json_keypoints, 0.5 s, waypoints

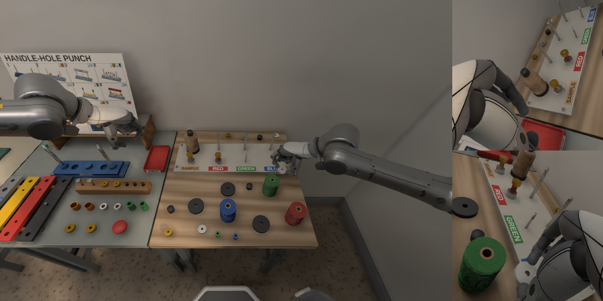R 543 -207 84, -8 10 -99, 68 73 1, 15, tips 16 30 122, 18 72 123, 7 49 68, -12 46 60. L 548 298 224, 0 0 -100, -70 71 0, 12, tips 16 -31 122, 18 -71 123, 7 -47 80, -11 -43 71. Base. Head 0 48. Camera 133 0 649, 67 0 -74, 0 -100 0
{"right": {"points": [552.6, -218.6, 202.6, 530.8, -219.5, 83.4, 554.4, -194.3, 83.9], "thumb": [16.2, 29.5, 122.2], "index": [17.7, 72.0, 123.1], "middle": [6.5, 48.6, 67.6], "ring": [-11.6, 46.4, 59.9]}, "left": {"points": [548.4, 298.3, 343.7, 537.0, 309.4, 223.7, 559.7, 286.5, 223.8], "thumb": [16.4, -30.8, 122.0], "index": [17.9, -71.4, 123.3], "middle": [7.0, -47.1, 80.4], "ring": [-10.8, -43.3, 71.3]}, "base": [0.0, 0.0, 0.000], "head": [-0.002, 0.837]}

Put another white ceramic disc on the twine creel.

{"right": {"points": [627.4, -112.4, 209.7, 612.0, -104.4, 90.5, 629.7, -95.1, 90.5], "thumb": [16.2, 34.9, 121.0], "index": [18.5, 67.5, 121.5], "middle": [6.5, 48.2, 67.7], "ring": [-11.1, 46.1, 60.2]}, "left": {"points": [548.8, 299.3, 343.2, 537.3, 310.4, 223.1, 560.2, 287.3, 223.2], "thumb": [16.3, -30.8, 122.0], "index": [17.8, -71.2, 123.3], "middle": [6.2, -47.2, 80.3], "ring": [-10.8, -43.3, 70.7]}, "base": [0.2, 0.0, 0.000]}
